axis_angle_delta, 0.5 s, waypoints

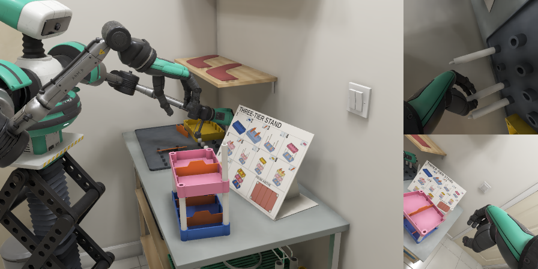R 552 -246 443, 12 11 -99, 75 64 16, 29, tips 15 25 124, 21 69 125, 4 69 125, -12 70 122, -28 72 109. L 548 604 116, 15 88 -46, -99 17 1, 13, tips 15 -31 124, 23 -58 125, 6 -60 125, -10 -41 60, -21 -40 55. Base. Camera 802 -1091 694, -21 91 -34, 98 21 -4

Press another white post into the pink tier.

right position: 0.0 0.0 0.0; gripper: 3.0; thumb: 0.0 0.0 0.0; index: 0.0 0.0 0.0; middle: 0.0 0.0 0.0; ring: 0.0 0.0 0.0; little: 0.0 0.0 0.0
left position: -0.7 -2.8 3.6; rotation: -0.07 0.27 -0.96 1.5; gripper: 0.0; thumb: 0.0 -0.6 -0.1; index: 0.0 0.2 -0.1; middle: 0.0 0.4 -0.2; ring: 0.0 -0.1 -0.1; little: 0.0 0.0 0.0
base: 0.0 0.0 0.0
